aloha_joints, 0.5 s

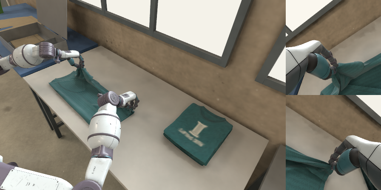R joints 100 60 -60 108 -141 64 -127, 861 -329 866, 27 -2 -96, 96 -6 28, 0, tips 21 55 151, 32 67 155, 6 64 153. L joints 105 46 -56 113 40 -80 52, 836 164 947, 27 -2 -96, -96 6 -27, 0, tips 24 -58 150, 34 -70 155, 5 -64 152. Torso joints 273. Base. Camera 294 -903 1709, 56 48 -68, 67 -74 3
[1.826, 0.807, -0.972, 1.972, 0.698, -1.401, 0.913, 0.00, 0.024, -0.058, 0.150, 0.034, -0.070, 0.155, 0.005, -0.064, 0.152, 1.740, 1.048, -1.043, 1.878, -2.458, 1.124, -2.222, 0.00, 0.021, 0.055, 0.151, 0.032, 0.067, 0.155, 0.006, 0.064, 0.153, 0.273, 0.000, 0.000, 0.000]

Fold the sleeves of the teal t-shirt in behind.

[1.928, 0.695, -0.996, 1.731, 0.776, -1.392, 0.797, 0.00, 0.026, -0.085, 0.135, 0.029, -0.045, 0.143, 0.007, -0.056, 0.148, 1.790, 1.005, -1.046, 1.801, -2.368, 1.172, -2.298, 0.00, 0.027, 0.086, 0.135, 0.028, 0.044, 0.143, 0.007, 0.054, 0.148, 0.272, 0.000, 0.000, 0.000]
